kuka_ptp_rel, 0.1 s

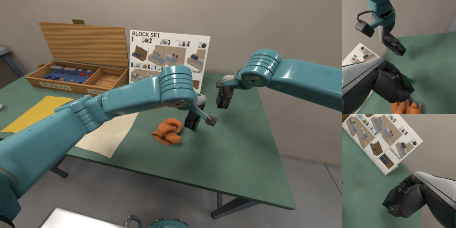R joints 96 31 -91 95 -124 69 -117, 593 -105 131, 1 0 -100, 99 12 1, 44, tips 15 16 124, 21 75 125, 4 76 126. L joints 71 18 -65 117 39 -99 60, 459 2 133, -1 0 -100, -94 33 1, 44, tips 16 -18 125, 21 -77 125, 4 -77 125. Torso joints 300. Base. Head 12 48. Camera 149 16 494, 66 14 -74, 21 -98 0

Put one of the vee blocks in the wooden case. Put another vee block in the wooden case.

R: PTP_REL {A1 0.19, A2 2.94, A3 0.07, A4 3.45, A5 0.03, A6 1.05, A7 1.02}
R: GRIP(28.9)
L: PTP_REL {A1 0.56, A2 -0.58, A3 0.38, A4 -3.34, A5 -0.61, A6 0.53, A7 -0.20}
L: GRIP(29.2)
